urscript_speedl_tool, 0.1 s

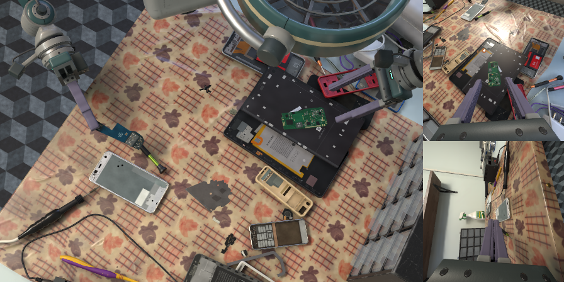R -170 990 339, 47 22 -85, -10 98 20, 0. L 303 963 383, -60 80 -9, -14 0 99, 55. Camera 1056, 5 95 30, 100 -6 0

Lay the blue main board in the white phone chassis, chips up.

speedl(in_tool([0.026, -0.042, 0.123, -0.19, 0.07, 0.00]), a=5) # right
rq_move(251) # right
speedl(in_tool([0.000, 0.000, 0.000, 0.00, 0.00, 0.00]), a=5) # left
rq_move(79) # left
